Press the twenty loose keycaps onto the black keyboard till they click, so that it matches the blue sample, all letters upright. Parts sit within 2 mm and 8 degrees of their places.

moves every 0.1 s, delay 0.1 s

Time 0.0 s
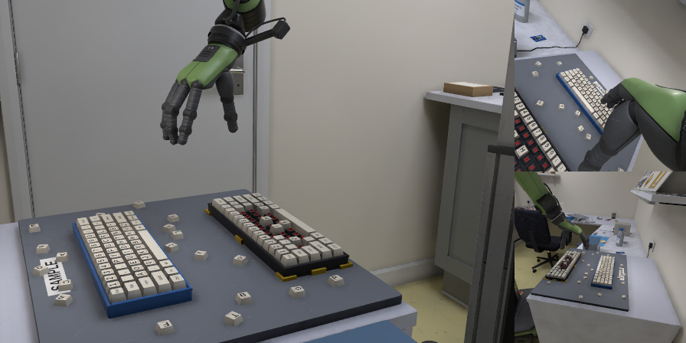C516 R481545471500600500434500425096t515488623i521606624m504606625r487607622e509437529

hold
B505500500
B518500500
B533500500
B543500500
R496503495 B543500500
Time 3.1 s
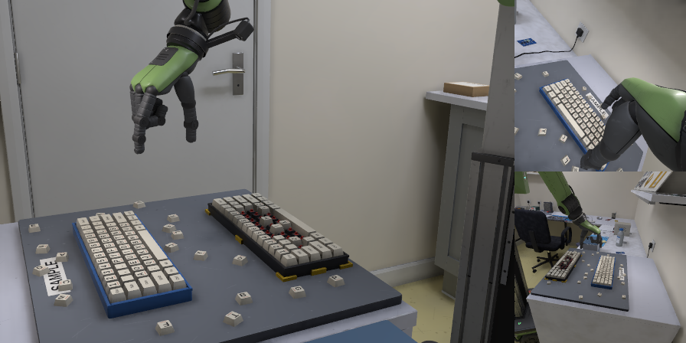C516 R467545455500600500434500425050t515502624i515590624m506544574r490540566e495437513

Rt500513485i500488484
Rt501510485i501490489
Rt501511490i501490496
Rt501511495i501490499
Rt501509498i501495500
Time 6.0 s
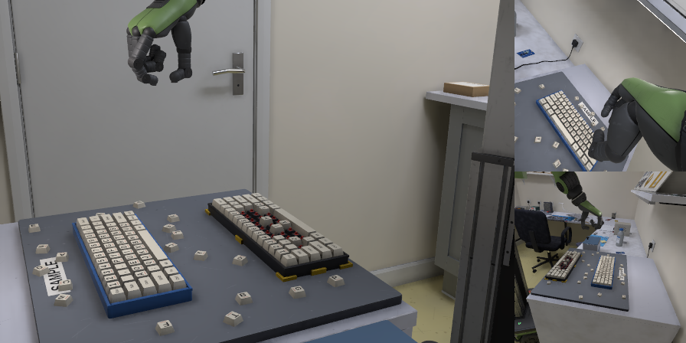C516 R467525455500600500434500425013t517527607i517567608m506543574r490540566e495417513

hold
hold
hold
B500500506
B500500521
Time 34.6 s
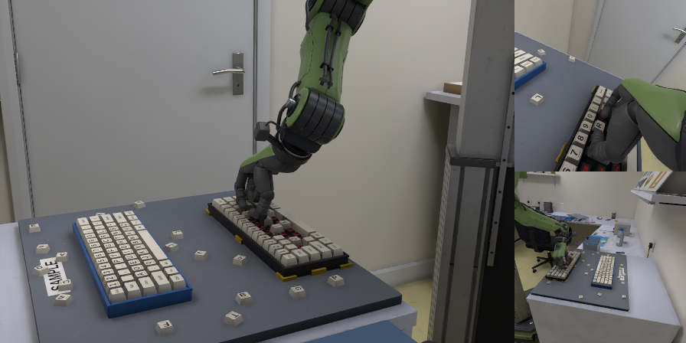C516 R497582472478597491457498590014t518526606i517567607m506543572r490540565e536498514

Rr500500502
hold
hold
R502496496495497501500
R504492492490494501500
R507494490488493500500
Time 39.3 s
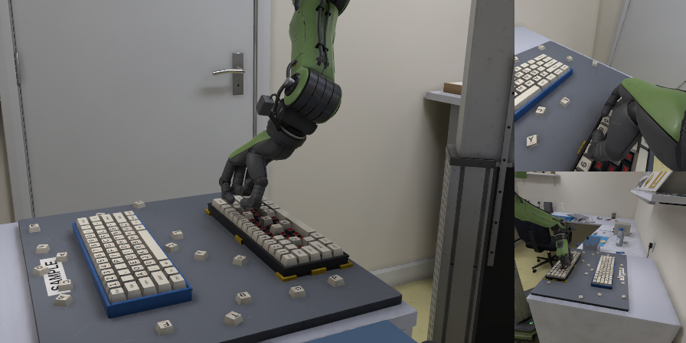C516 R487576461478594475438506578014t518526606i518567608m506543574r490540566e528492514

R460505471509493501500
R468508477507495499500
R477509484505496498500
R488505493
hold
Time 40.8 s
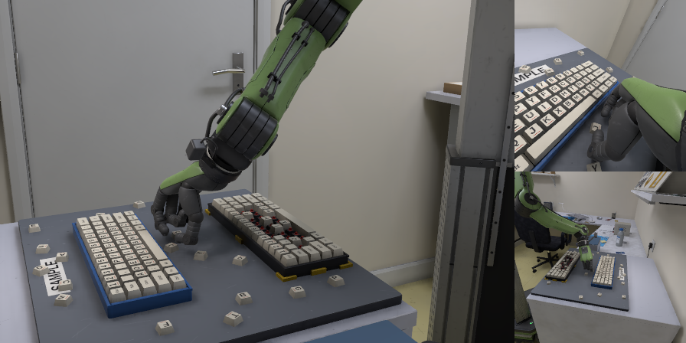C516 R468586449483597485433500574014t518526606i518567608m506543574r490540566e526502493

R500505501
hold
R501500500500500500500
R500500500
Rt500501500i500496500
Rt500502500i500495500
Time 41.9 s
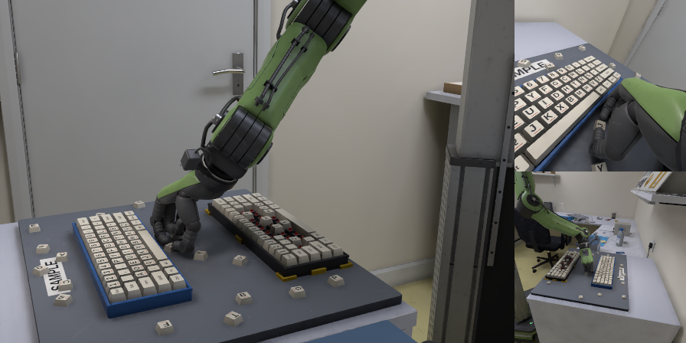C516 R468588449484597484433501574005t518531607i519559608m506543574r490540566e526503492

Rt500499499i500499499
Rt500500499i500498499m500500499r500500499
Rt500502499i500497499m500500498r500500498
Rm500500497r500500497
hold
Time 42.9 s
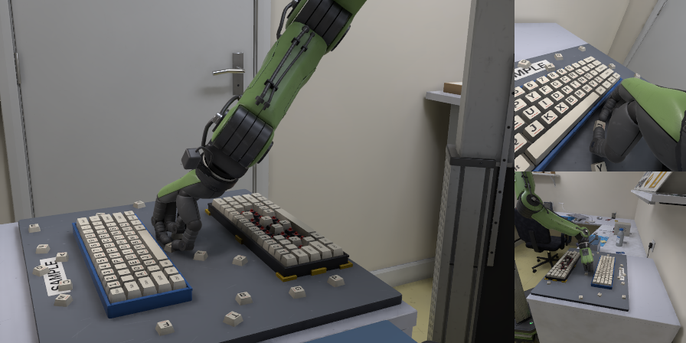C516 R468587449484597485433500574004t518531607i518558609m507543570r490541562e526502493

R500494500
R500494500501500501500
R500496500
hold
hold
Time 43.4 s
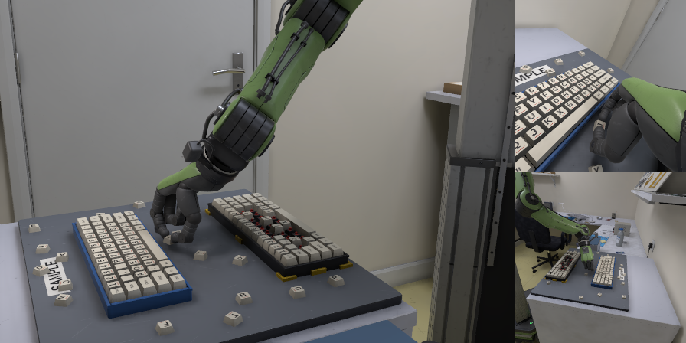C516 R468584449483597486432499573004t518532607i518558609m507543569r490541561e525502494

R500496500501499500500
R501492500501499501500
R502489501501500501500
R505488503502501502500
R513489508501504502500
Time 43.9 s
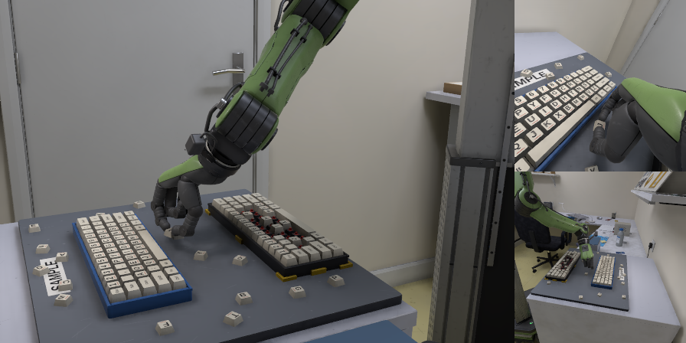C516 R469580450481597488432496573004t518532607i518558609m507543569r490541561e524500496

R521492514500508502500
R528495518500511502500
R532497521499513502500
R535499522499514501500
R538502523500514500500
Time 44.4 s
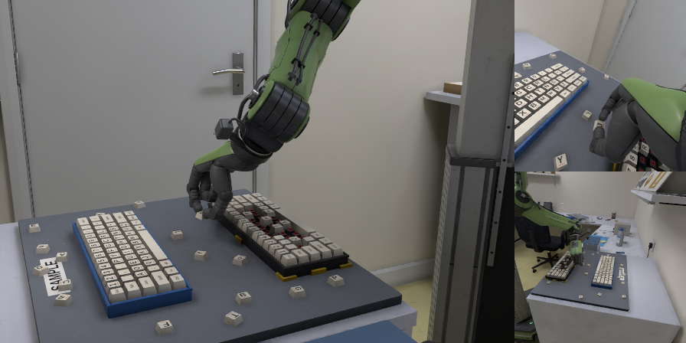C516 R484577460476597491448495585004t518532607i518558609m507543569r490541561e529499505

R538503523500514500500
R537504521500514500500
R531504517501511499500
R523504512501508499500
R513502506
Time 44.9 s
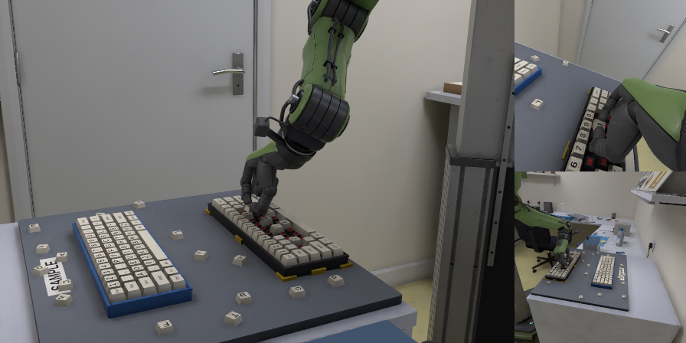C516 R501579471475597497468494595004t518532607i518558609m507543569r490541561e538501510

hold
R501501500
R500501500500501500500
hold
hold
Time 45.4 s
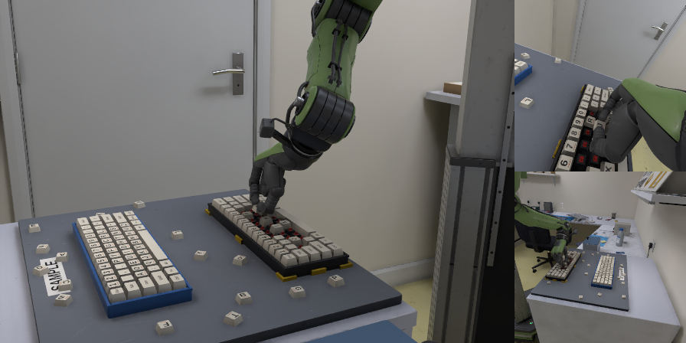C516 R502579471475597498470494595004t518532607i518558609m507543569r490541561e539502511

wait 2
B500500505
B500500519
R500500499 B500500538
B500500552
R500499498 B500500556
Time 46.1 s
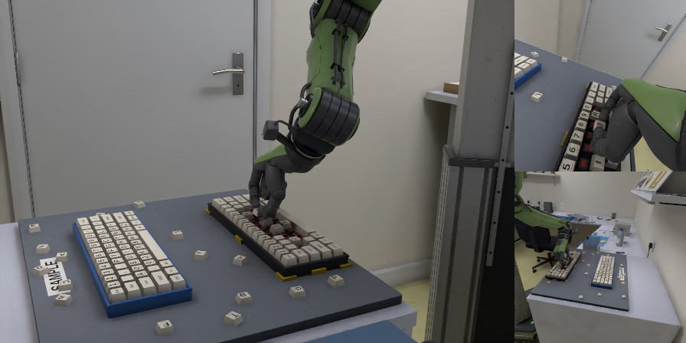C516 R503579463475597496463495593004t518532607i518558609m507543569r490541561e536502503

B500500552
B500500538
B500500519
R500500502
hold
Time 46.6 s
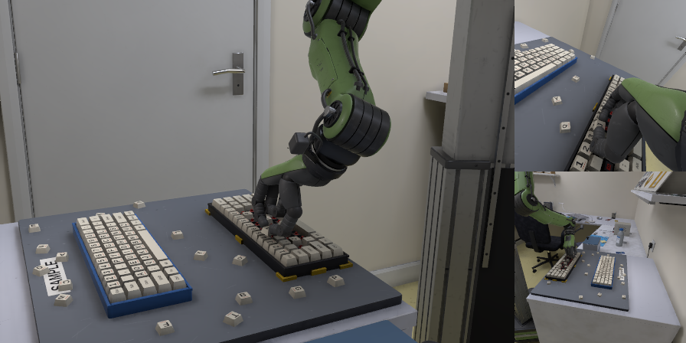C516 R506579446476597492450494587004t518532607i518558609m507543569r490541561e533502493

hold
hold
hold
R505498503500502501500
R511496507499505501500
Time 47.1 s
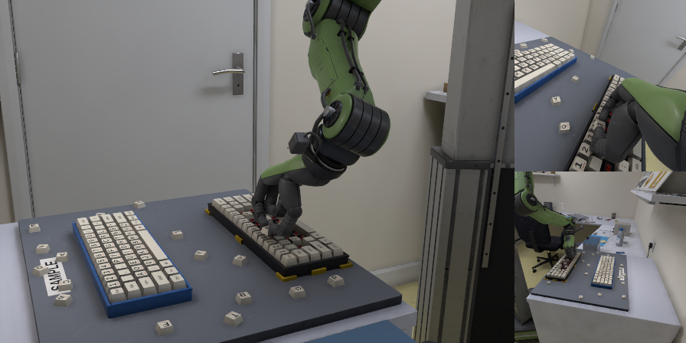C516 R506579447475597492451494587004t518532607i518558609m507543569r490541561e534502493

R517497512499507501500
R521499514499508501500
R520502513499508500500
R516504510499507500500
R509503505
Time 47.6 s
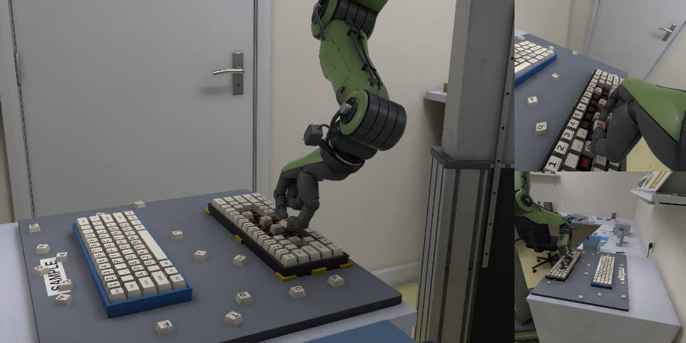C516 R515578453474596494463496593004t518532607i518558609m507543569r490541561e539503498

R504502501
hold
R500500499500500500500
R500500500
hold
R501501500500501500500
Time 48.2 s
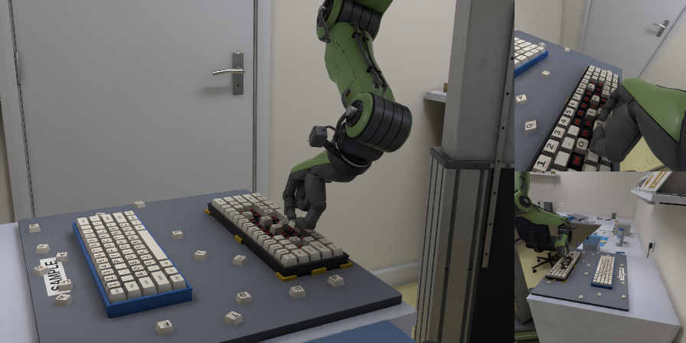C516 R516579454474596494465496594004t518532607i518558609m507543569r490541561e539503498

R501503499
R501505499500501500500
R501505499500501500500
R501503500
hold
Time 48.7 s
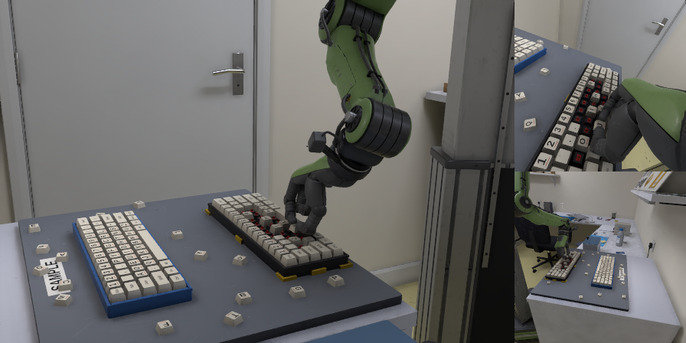C516 R517581454474596495467496594004t518532607i518558609m507543569r490541561e540504497

hold
hold
R500500500
hold
hold
R500500501
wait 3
R500501500
R500502500
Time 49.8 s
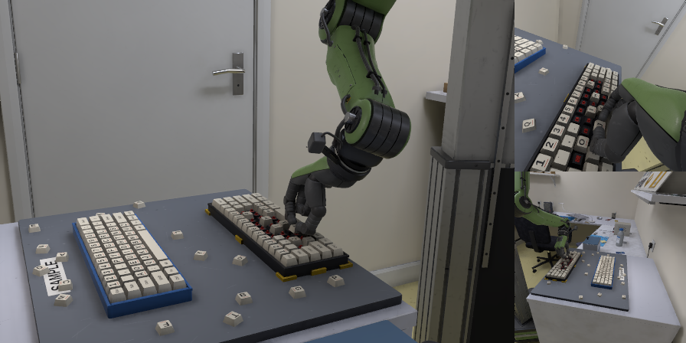C516 R517581454474596495467496594004t518532607i518558609m507543569r490541561e540504497

R501502499
R501501499500500500500
hold
hold
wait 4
Rt500501500i501498499
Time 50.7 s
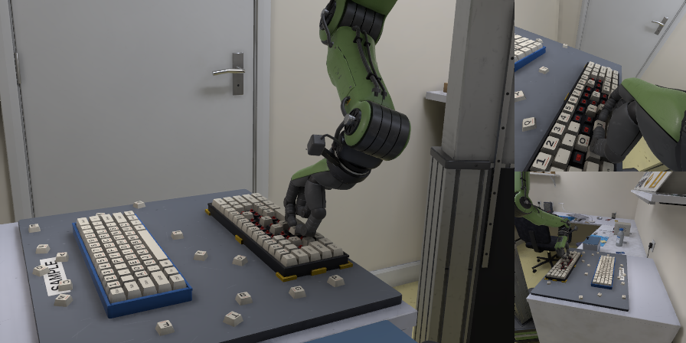C516 R517582454474596495467496594004t518532607i518558609m507543569r490541561e541504497

Rt500501500i500499500
Rt500498500i500502500
Rt500496500i499503500
Rt500494500i499508499m500500501r500500501
Ri499508499m500500503r500500503
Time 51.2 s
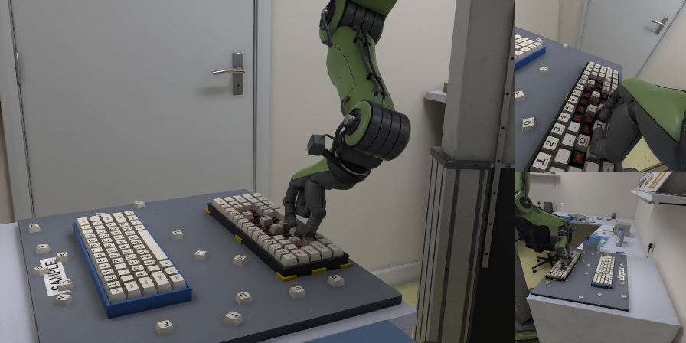C516 R517582454474596495467496594010t518528607i518562609m507543569r490541561e541504497

Rt499499499i499505499m500500504r500500504
Rr500500504
Rm500500502
hold
Rm500500501
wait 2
R502496496495496499500
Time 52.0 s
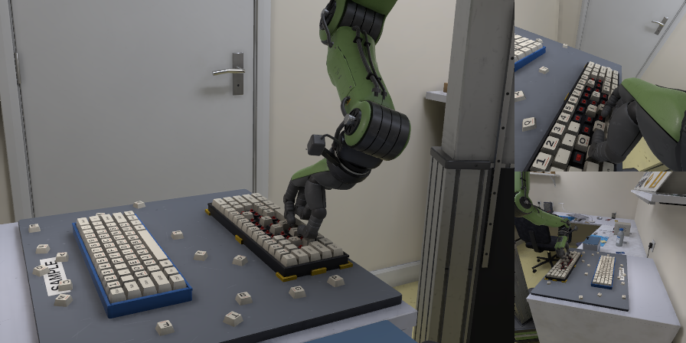C516 R517582454474596495467496594014t517527606i517567608m507543574r490541566e541504497

R504493492490493498500
R506494490487492497500
R506497489487492497500
R504499492492495498500
R502501497
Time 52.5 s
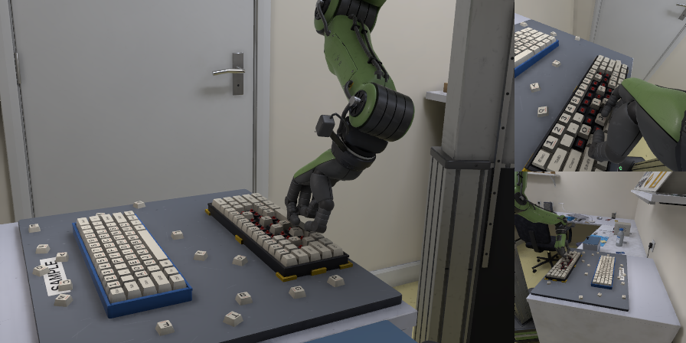C516 R519580449480595474456515589014t517527606i517567608m507543574r490541566e538499503

R501503499
R500504500
R500505500500501500500
R500506500
R500507499
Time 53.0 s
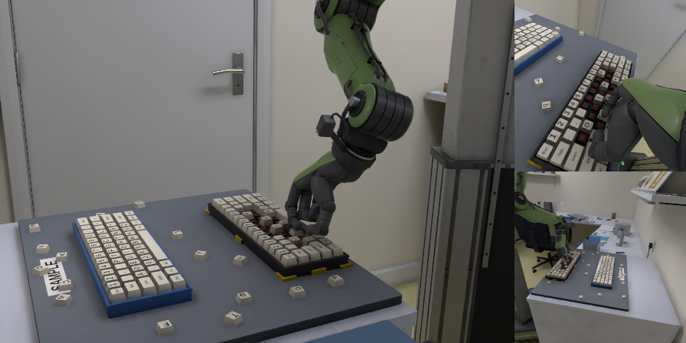C516 R519581449480595474457516589013t517527606i517567607m507543574r490541566e539500503

R500508499500500499500
R500507498i499502503
Ri499503504
Ri498504505
R500505497i498504506
Ri498505506
R501505499i498505506
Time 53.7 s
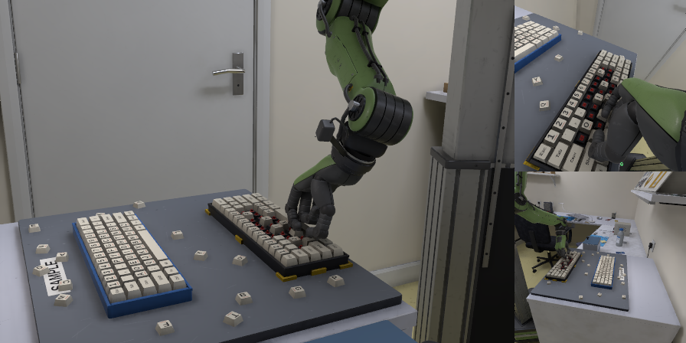C516 R519582449481595475457514589012t517527606i518565605m507543574r490541566e539500502

R501506500i498506506
R501506500i497506506
Ri497507507
R499506497i497508507
R497507495
R497507495i497509506
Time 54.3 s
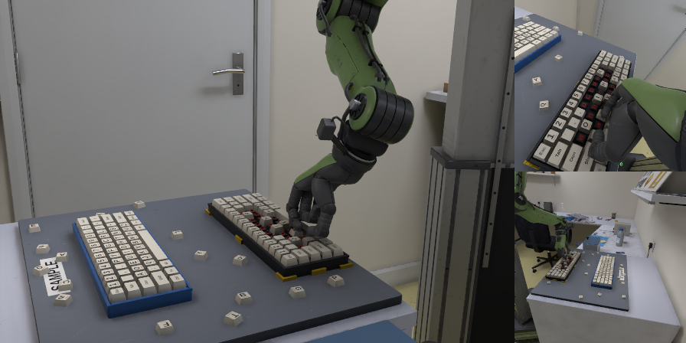C516 R519581449480595475457514589012t517527606i518565607m507543574r490541566e539500502

R497506496i497509506
R498501498498499500500
R499495500
R498491506498497500500i498507504
R498488511499495500500i499504501
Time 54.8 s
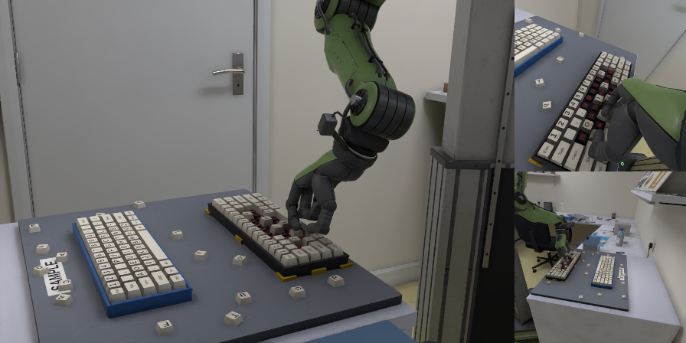C516 R519579449481594473455515588017t517527606i516573613m507543574r490541566e538498504

R499491508499496500500i501496497
Ri501494495
R500500500i501494496
hold
R500500500
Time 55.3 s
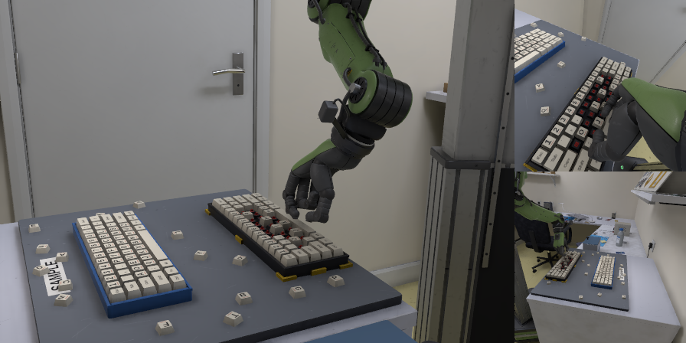C516 R519577451482594472452516586013t517527606i517567608m507543574r490541566e536495507

hold
R501501499
R501504496500502500500
R501506493500503500500
R501507493501503500500
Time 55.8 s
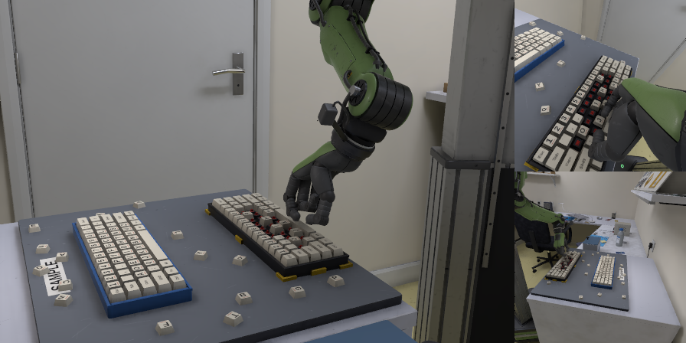C516 R519578450481594472454516587013t517527606i517567608m507543574r490541566e537497505

R501506495501502500500
R501504498500501500500
R500503500
R500503500500501500500
R500504499
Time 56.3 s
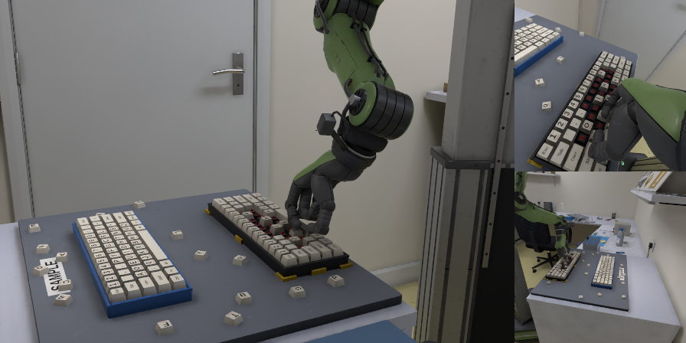C516 R519581448481594474456516588013t517527606i517567608m507543574r490541566e539499503

R500506499
R500507500500501500500
R499508499
R499508499i499503503
R499507498499500499500
